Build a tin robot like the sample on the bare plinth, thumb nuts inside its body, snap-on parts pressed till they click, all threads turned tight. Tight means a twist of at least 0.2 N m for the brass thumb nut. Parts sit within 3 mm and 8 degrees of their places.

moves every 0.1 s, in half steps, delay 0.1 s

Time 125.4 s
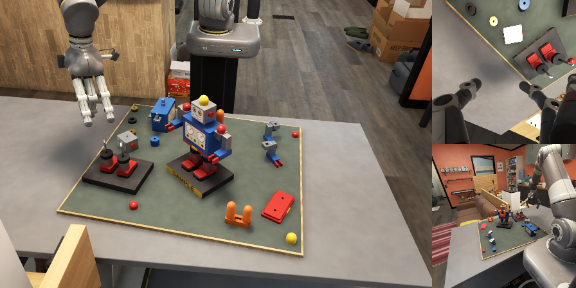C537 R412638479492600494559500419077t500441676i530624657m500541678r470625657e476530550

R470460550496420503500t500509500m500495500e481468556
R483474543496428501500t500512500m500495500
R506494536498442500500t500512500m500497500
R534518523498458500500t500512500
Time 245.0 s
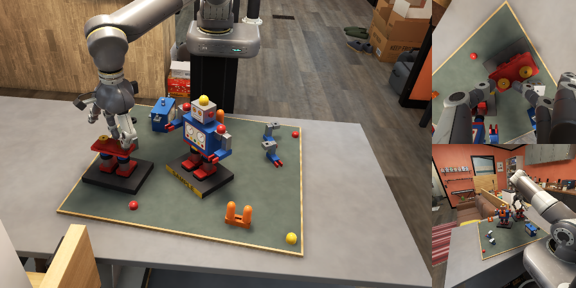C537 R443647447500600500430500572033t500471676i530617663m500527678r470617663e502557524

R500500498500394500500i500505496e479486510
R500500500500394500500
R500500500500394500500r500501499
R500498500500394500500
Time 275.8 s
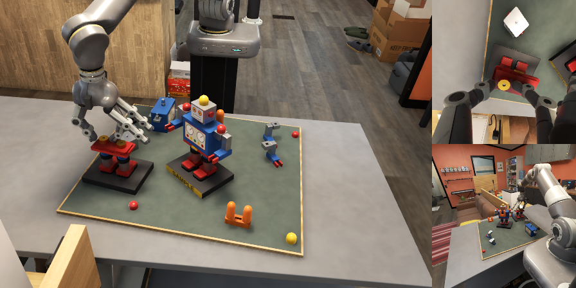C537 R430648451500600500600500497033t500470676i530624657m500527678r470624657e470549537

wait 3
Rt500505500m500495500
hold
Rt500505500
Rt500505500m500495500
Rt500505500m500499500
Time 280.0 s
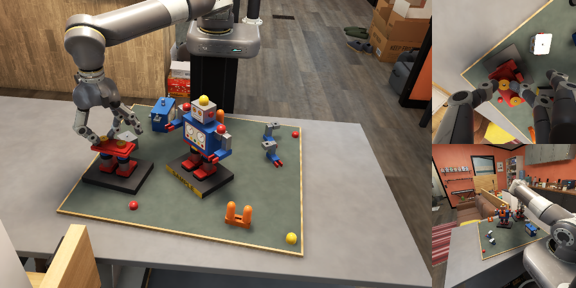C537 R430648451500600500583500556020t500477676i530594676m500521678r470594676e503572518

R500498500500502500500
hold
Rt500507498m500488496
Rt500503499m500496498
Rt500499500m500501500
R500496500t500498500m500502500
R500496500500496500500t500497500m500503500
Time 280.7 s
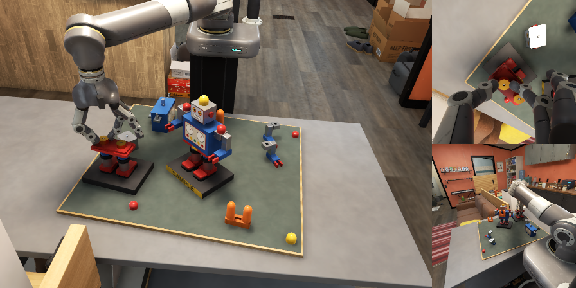C537 R430648451500600500588500547022t500477676i530594676m500522678r470594676e503572517

R500498502500460500500t500496500m500504500
R498500502500418500500t500496500i500514493m500504500r500513494
R498496500500398500500i500520489r500520489
R500496500500394500500t500498500i500520488r500517490
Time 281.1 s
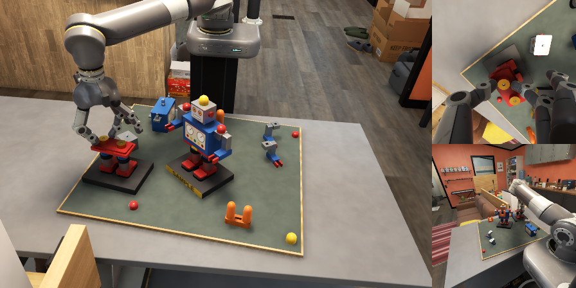C537 R430648451500600500569500572029t500473676i530597675m500526678r470596675e502569519

R500496500500394500500i500516489r500516489
R500496500500394500500i500512491r500511492
R500496500500394500500r500509494
R500496498500394500500i500504496r500506495e488480512
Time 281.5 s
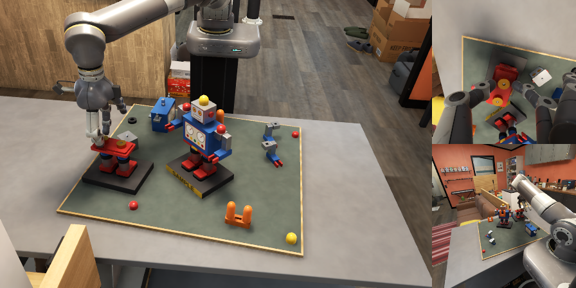C537 R430647451500600500494500600032t500471676i530620661m500527678r470618662e497563521

R500498498500396500500
R500500500500396500500
R500500500500394500500
R500498500500394500500i500501499
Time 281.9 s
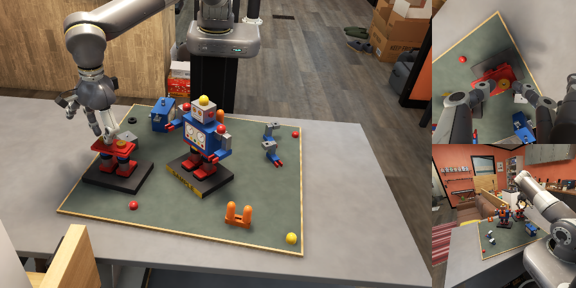C537 R430647451500600500423500564033t500471676i530624658m500527678r470624657e493558524

R502498500500396500500
R500498500500396500500
R500500500500396500500
R500500500500394498500
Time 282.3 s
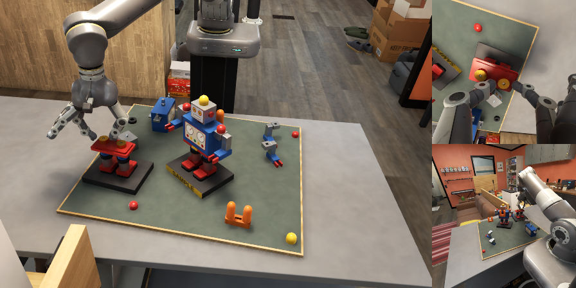C537 R430647451499600500401499488033t500471676i530624657m500527678r470624657e489554527

R500500500500394500500
R500498500500396500500
R502500502500396500500
R500502502500394500500
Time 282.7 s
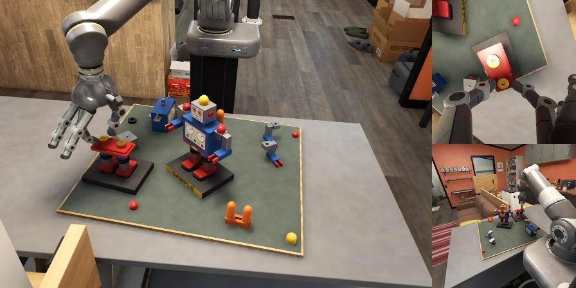C537 R430647451500600500441500419033t500471676i530625657m500527678r470624657e483551530

R500502500500394500500e483498507
R500502500500396500500
R502504500500396500500
R500504502500396500500
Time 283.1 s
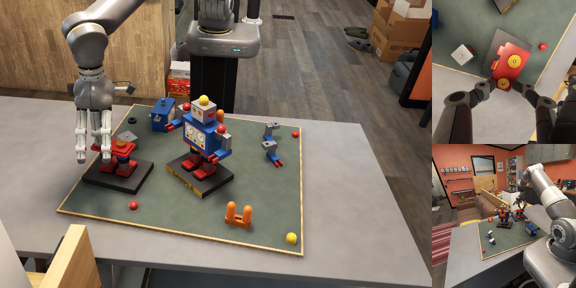C537 R430647451500600499519499402033t500471676i530625657m500527678r470624657e479550532

R498504502500394500500
R500502500500394500500
R500502500500394500500
R500502500500400500500
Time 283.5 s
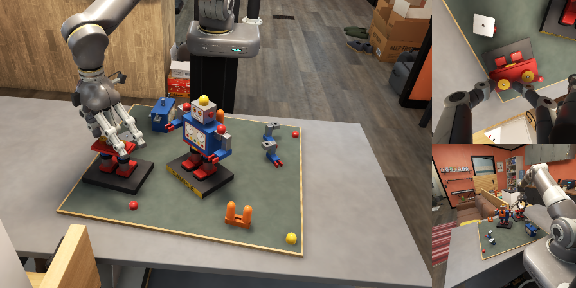C537 R430648451500600500585499447033t500471676i530625657m500527678r470624657e473549535

R500502500500436500500
hold
R500502500500498500500
hold
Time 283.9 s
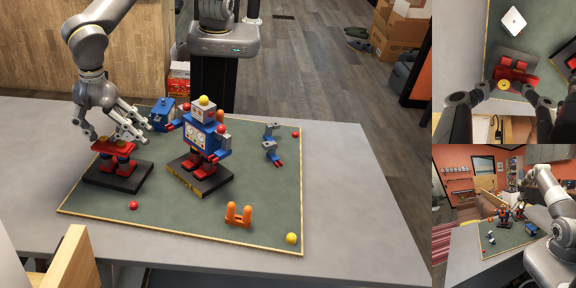C537 R430648451501600500600499493033t500471676i530625657m500527678r470624657e470550536

R500500502
hold
hold
hold
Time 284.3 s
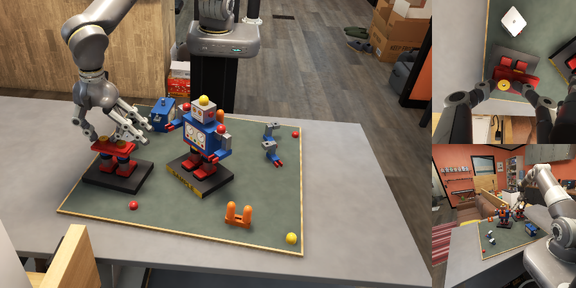C537 R430648451500600500600499493033t500471676i530625657m500527678r470624657e470550536

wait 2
Rt500505500m500495500
R500500498
R500500498500500502500t500505500m500495500
Rt500505500m500495500
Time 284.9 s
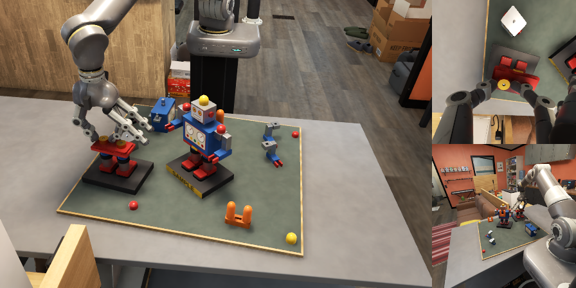C537 R430648451500600500600500493025t500475676i530625657m500523678r470624657e470550536

Rt500505500m500495500
Rt500501499m500498499
Rt500504498i500498502m500493497r500498502
Rt500507497i500495505m500487495r500494505
R500500500500508500500t500510496i500493506m500485494r500493506
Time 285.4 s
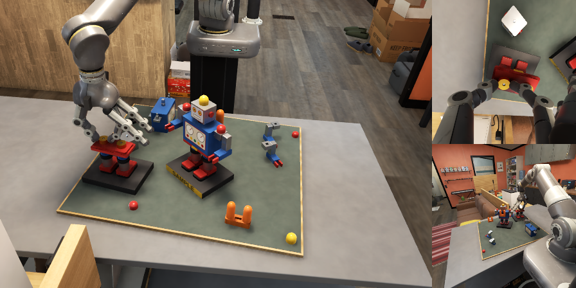C537 R430648451500600500600500493021t500476676i530624657m500521678r470624658e471550536

R500498500500546500500i500492506m500486495r500492506
R500498500500586500500i500492506m500486495r500492506
R500498500500604500500t500509497i500492506r500492506
R502498500500606500500i500492505r500492505
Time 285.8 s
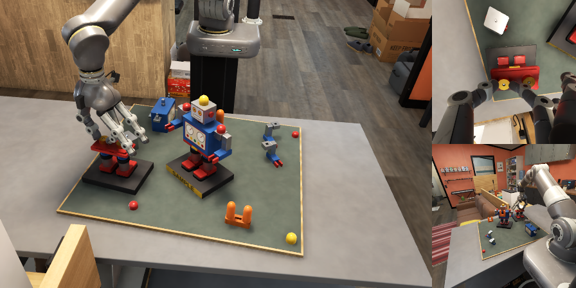C537 R430648451500600500587500451020t500477675i530615665m500520678r470614665e473550535

R500498500500606500500i500492505r500492505
R502498500500606500500i500492505r500492505
R502498500500606500500i500492505r500492505
R500498500498606500500i500492505r500492505
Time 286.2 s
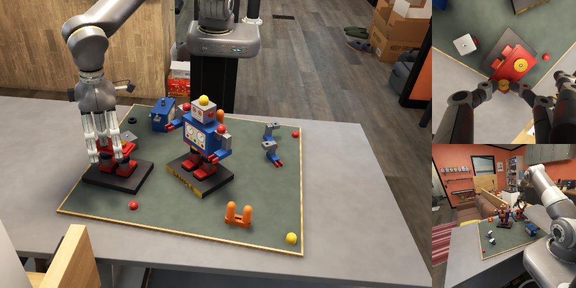C537 R430648451500600501523501403020t500477675i530605671m500520678r470605671e477551533

R502498498498606500500i500493504r500493504e528504487
R502498498500606500500
R500498498500606500500
R500498498498606500500
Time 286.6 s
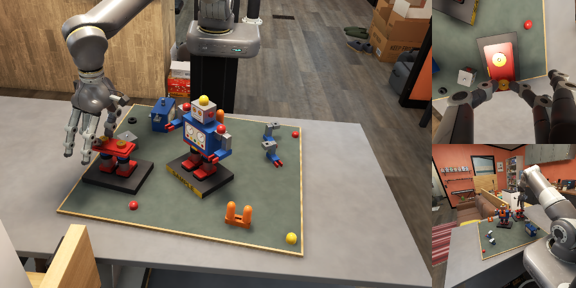C537 R430648451500600501444500417020t500477675i530598675m500520678r470597676e482552530

R502498498498606500500
R500498498500606500500
R500498498500606500500
R500498498500606500500
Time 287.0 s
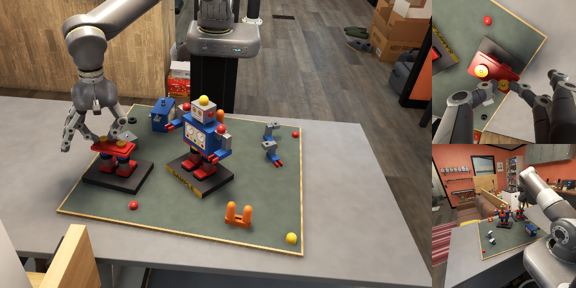C537 R430648451500600500401500485020t500477675i530597676m500519678r470597676e487554527

R500498498498606500500
R500500498500606502500e528520485
R500500500500606500500
R500500498500606500500
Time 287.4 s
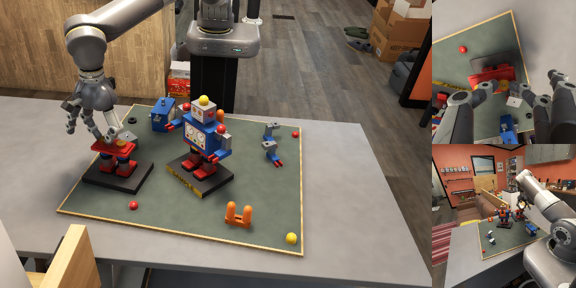C537 R430648451500600500421500562019t500478675i530597676m500520678r470597676e492558524

R500498500500608500500
R500500500500608502500
R500500500500606502500
R500500500500606500500
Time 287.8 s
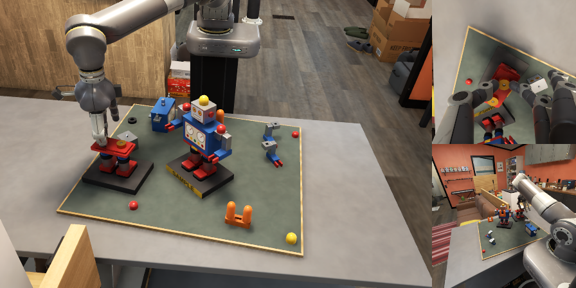C537 R430648451500600500492500600019t500478675i530597676m500521678r470597676e497562522

R500500500500606500500e518534485
R500500500500606500500
R500498500500606500500
R500498500500598500500
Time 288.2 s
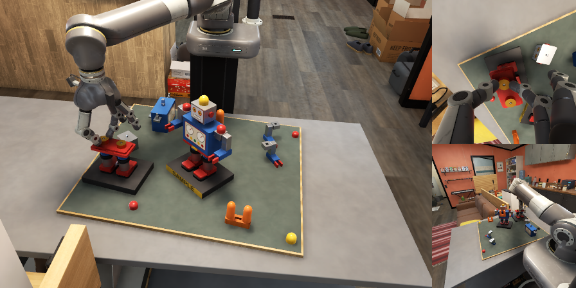C537 R430648451500600500568500573019t500478675i530597676m500521678r470597676e502569519

R500500500500560500500
R500500500500520500500
hold
hold
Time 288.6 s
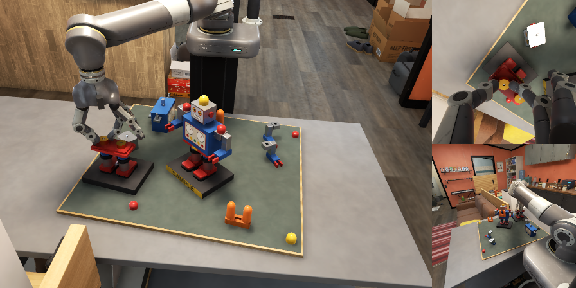C537 R430648451500600500590500543019t500478675i530597676m500521678r470597676e503572517

R500498500t500506498m500489496
Rt500502500m500496499
R500496500t500499500m500501500
R500496500500492500500t500498500m500502500
R500498500500454500500t500497500m500503500
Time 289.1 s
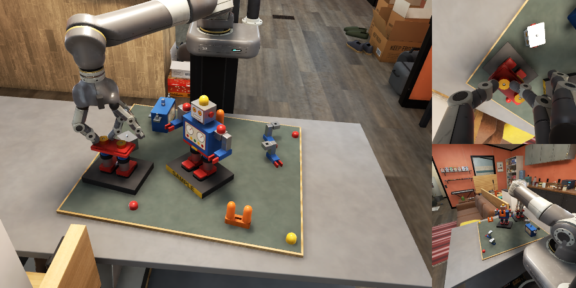C537 R430648451500600500589500545022t500477676i530597676m500522679r470597676e503572517

R498498500502414500500t500495500m500504500
R498496500500396500500t500495500i500513492m500504500r500514492
R500496500500394500500i500517490r500517490
R500496502500394500500i500516490r500516490
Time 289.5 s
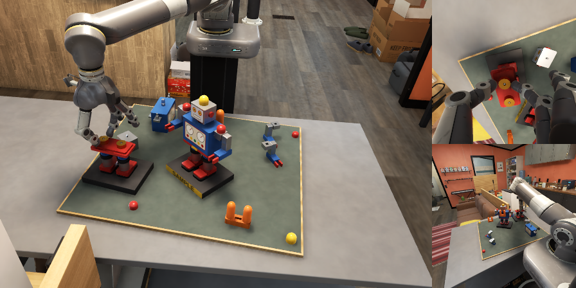C537 R430647451500600500544500590030t500472676i530603673m500526678r470603673e501567519

R500496500500394500500i500516489r500513490e486476511
R500496500500394500500i500512491r500512491
R500498498500394500500r500509492
R500498500500394500500i500504496r500506495
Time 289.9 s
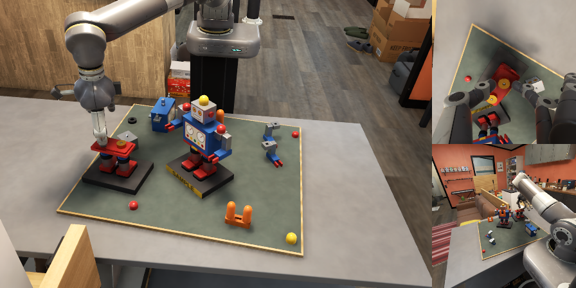C537 R430647451500600500464500593032t500471676i530622659m500527678r470621660e497561522

R498498500500394500500i500502498
R500498500500394500500i500503497
R500500500500394500500i500505496
R500500500500394500500
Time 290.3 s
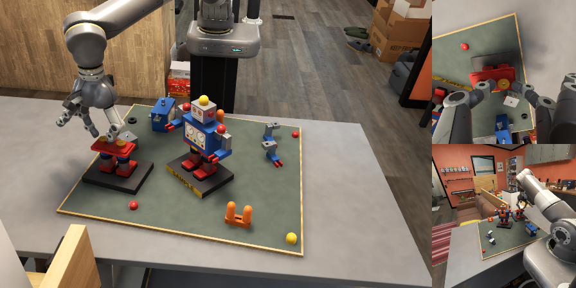C537 R430647451500600500407500537032t500471676i530622660m500527678r470625657e492557525

R502500500500394500500i500503497
R500498500500394500500
R500500500500394500500e481492509
R500500500500396500500
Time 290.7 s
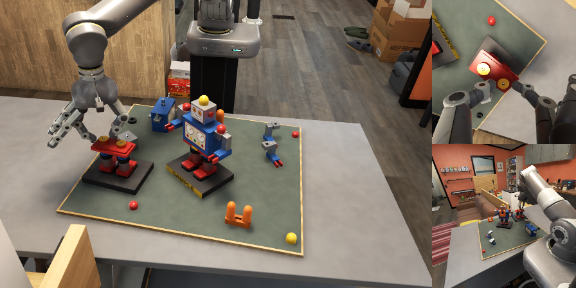C537 R430647451500600500410500457032t500471676i530625656m500527678r470625657e487553528

R502500500502396500500i500499501
R502500502502394500500
R500502502500394500500
R500502500500394500500
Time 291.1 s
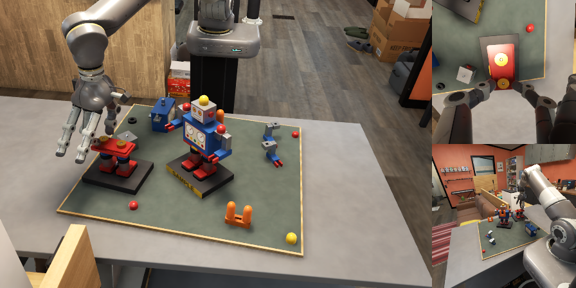C537 R430647451500600500470500405032t500471676i530625657m500527678r470625657e482551530

R500502500500394500500
R500502500500394500500
R500502502500394500500
R500504502500394500500
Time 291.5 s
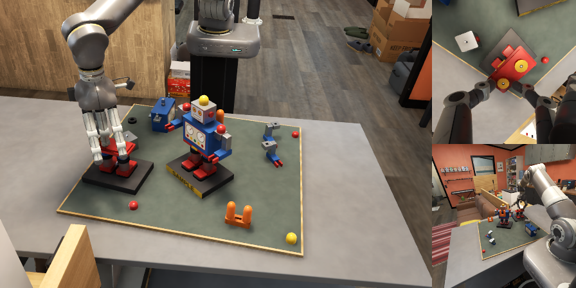C537 R430647451500600500549500413032t500471676i530624657m500527678r470625657e477550533

R500504500500394500500
R500504500500394500500
R500502500500402500500
R500502500500440500500
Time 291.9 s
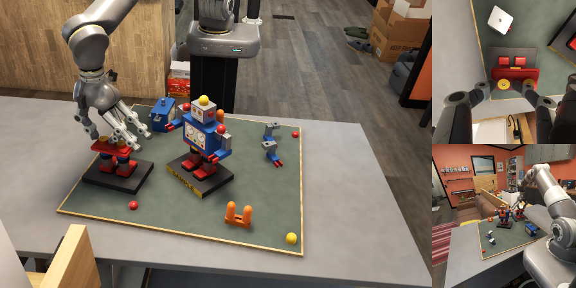C537 R430648451500600500597500476032t500471676i530624657m500527678r470625657e472550536

R500500500500480500500
hold
hold
hold
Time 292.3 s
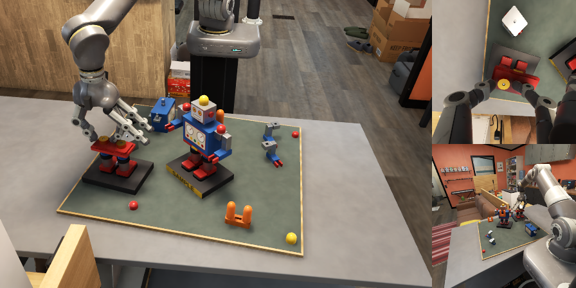C537 R430648451500600500600500494032t500471676i530624657m500527678r470625657e470550536

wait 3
Rt500504500m500494499
hold
Rm500494500
Rt500504500m500495500
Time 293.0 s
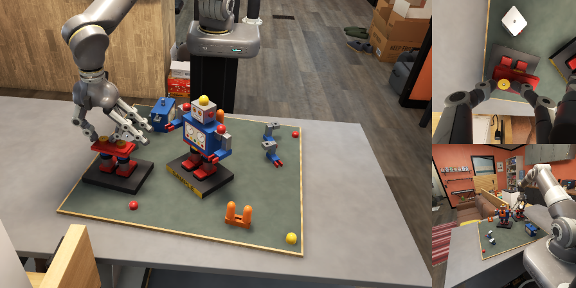C537 R430648451500600500600500494026t500473676i530624657m500523678r470625657e470550536

Rt500504500m500501500
Rt500501500m500497499
Rt500504499i500497503m500492497r500497503
R500502500t500507497i500493506m500485495r500493506
Rt500508497i500493506m500484495r500493506
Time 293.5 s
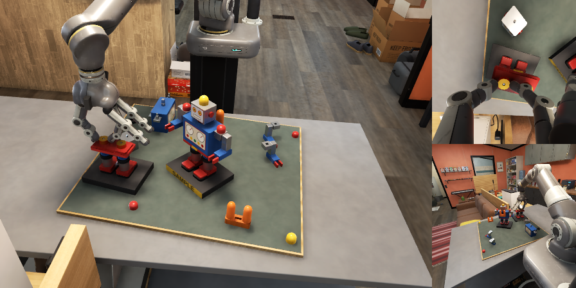C537 R430648451500600500600500494022t500476676i530623658m500521678r470624658e470550536

Rt500509497i500492506m500485495r500492506
R498500500502524500500i500492506r500492506
R500500500502568500500i500492506r500492506
R500502500500598500500i500492505r500492505
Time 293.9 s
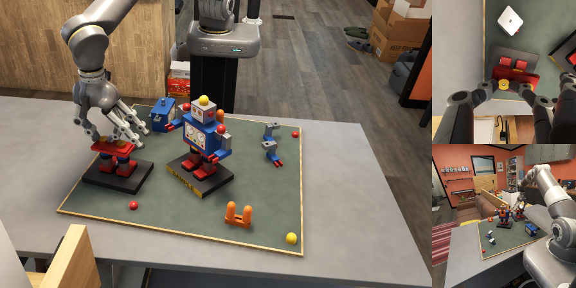C537 R430648451500600501598500479020t500477675i530613666m500520678r470614666e470550536

R500500500500606500500i500492505r500492505e526500488
R500500500500606500500i500493504r500492505
R500502500500606500500i500493504r500492505
R500500500500608500500
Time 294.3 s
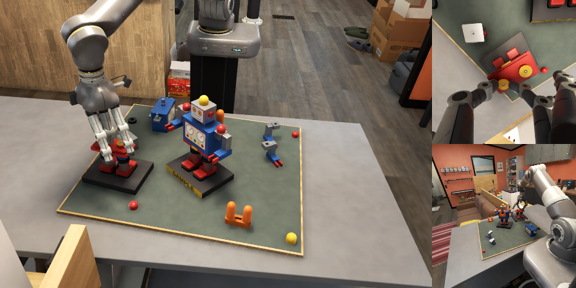C537 R430648451500600500552500415019t500477675i530605672m500520678r470604672e475550533

R500500500500608500500i500495503
R500502500500606500500
R500502500500606500500
R500500498500606500500
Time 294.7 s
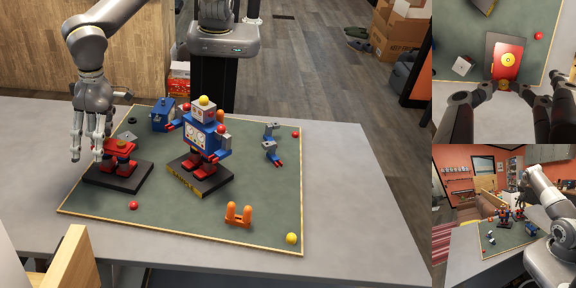C537 R430648451500600500472500404019t500477675i530599675m500520678r470600675e480551531

R500500500500606500500
R500502500500606500500
R500502498500606500500
R500500498500606500500e530516485
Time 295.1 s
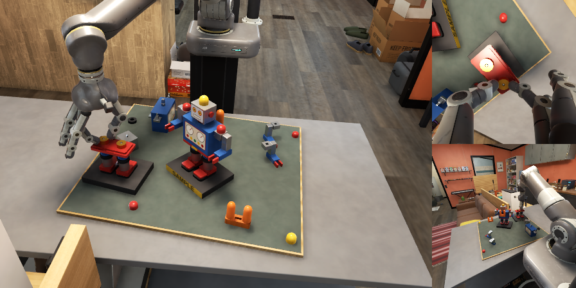C537 R430648451501600500411501455019t500477675i530599675m500519678r470600675e485553528

R500500500500606502500
R500502500500606502500
R500502500498606500500
R500500500498606500500
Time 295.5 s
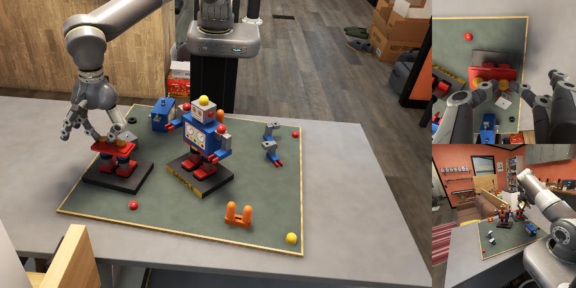C537 R430648451500600500406500535019t500477675i530599675m500519678r470600675e491557525

R500500498500606500500
R500502498502606500500
R500502500500606500500
R502502500500606502500
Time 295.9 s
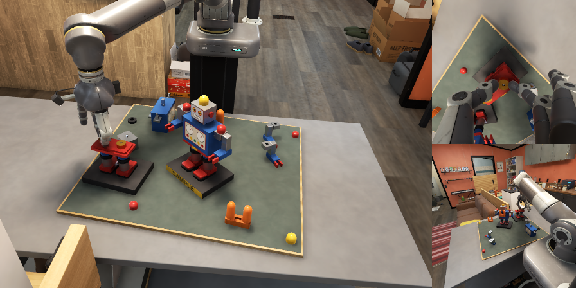C537 R430648451500600500462500592019t500478675i530599675m500519678r470600675e495560523

R502502498500606502500
R500502498500606500500
R500500498500606500500
R500502498502606500500e514536488
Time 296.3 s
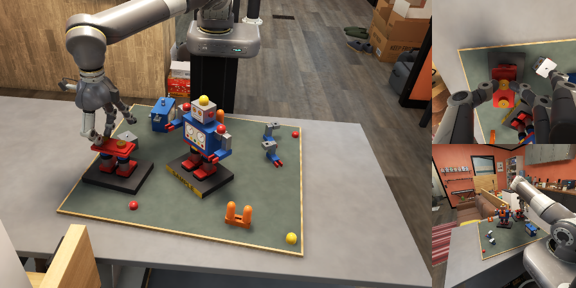C537 R430648451500600500542500591019t500478675i530599675m500520678r470600675e500565520

R500502498500606500500
R500502498500582500500
R500502500500538500500
R500502498
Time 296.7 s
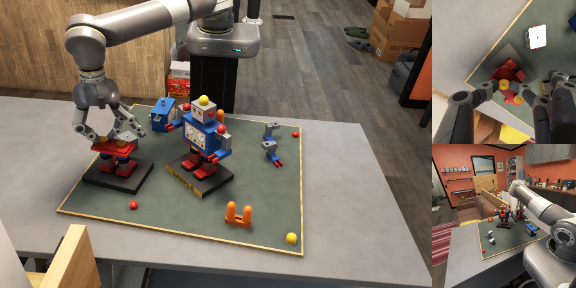C537 R430648451500600500589500545018t500478675i530599675m500520678r470600675e503572518

R500500498500500500500
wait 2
Rt500503499m500492497
Rt500501500m500499500
R500498500t500498500m500502500
R500498500500490500500t500497500m500503500
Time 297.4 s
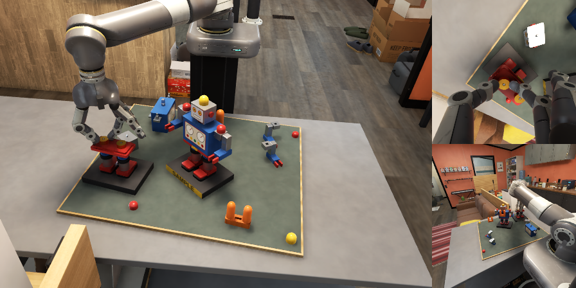C537 R430648451499600500590500544020t500478675i530599675m500521678r470600675e503572517

R500498500500454500500t500496500m500503500
R498498500500414500500t500494500i500507496m500505500r500507496
R498496500500396500500i500514491r500514491
R498496500500392500500i500515490r500518487e486474511
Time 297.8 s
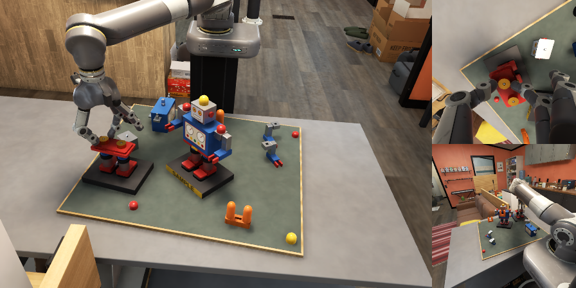C537 R430648451499600500562500578029t500473675i530602674m500525678r470603673e502569519

R498496500500392500500t500499501i500515490r500517488
R500496500500394500500i500513490r500512491
R500496500500394500500i500510492r500507494
R500496500500394500500r500503497
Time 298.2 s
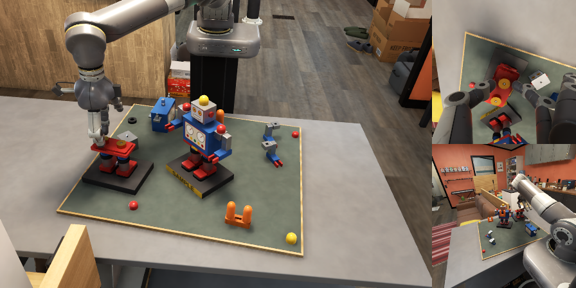C537 R430647451499600500484500599033t500471676i530620661m500527678r470623659e498563521

R500498500500394500500i500505496
R500500500500394500500i500505496r500503497
R500500500500394500500i500503497r500503497
R500498500500394500500
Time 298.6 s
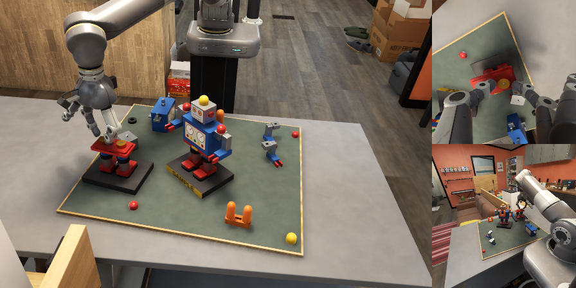C537 R430647451500600500417500555033t500471676i530624657m500527678r470620661e493557524

R500498500500394500500i500501499r500503497
R500500500500394500500i500503497r500503497
R500500500500394500500r500503497e481492507
R500500500500394500500r500503497
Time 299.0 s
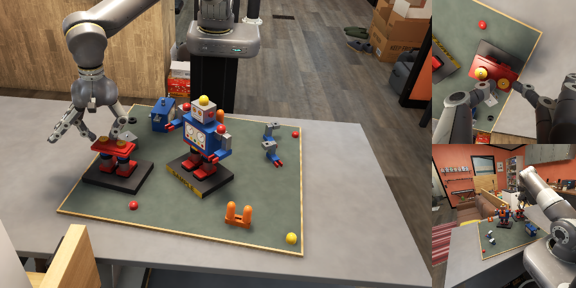C537 R430647451500600499403500476033t500471676i530622659m500527678r470618663e488553527

R502500500500394500500r500503497
R500498502500394500500
R500500500502394500500r500505496
R500502500502394500500
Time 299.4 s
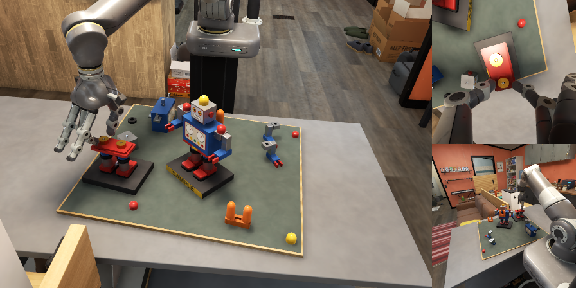C537 R430647451500600500451500413033t500471676i530622659m500527678r470616665e483551530

R500504500500394500500
R500502500500394500500r500505496
R502502502500394500500r500505496
R502504502500394500500
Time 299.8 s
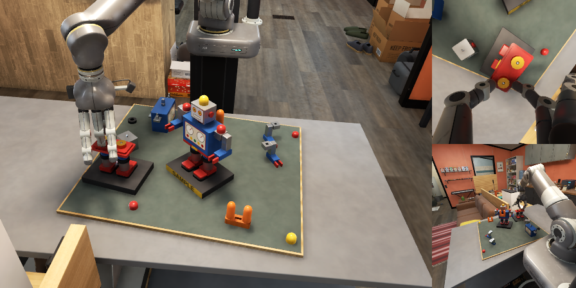C537 R430647451500600500531500405033t500471676i530622659m500527678r470622660e478551532

R500504502500394500500
R498502500500394500500
R498502500500394500500r500502498
R500504500500402500500
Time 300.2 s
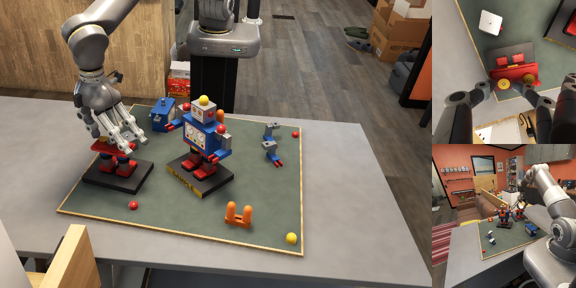C537 R430648451500600500591500459033t500471676i530622659m500527678r470623659e473550535

R502502500500440500500
hold
R500500500r500503497
hold
